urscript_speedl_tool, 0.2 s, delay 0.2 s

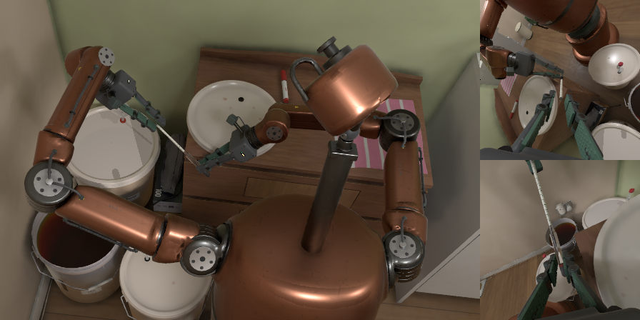R 42 1402 874, -73 67 -11, 10 27 96, 14. L -108 1269 927, 67 73 -11, -74 66 -13, 25. Camera 2173, 9 84 54, 99 -11 0

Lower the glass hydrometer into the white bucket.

speedl(in_tool([0.000, 0.000, 0.000, 0.00, 0.00, 0.00]), a=5) # right
rq_move(238) # right
speedl(in_tool([0.001, -0.002, -0.001, 0.00, 0.00, 0.00]), a=5) # left
rq_move(208) # left
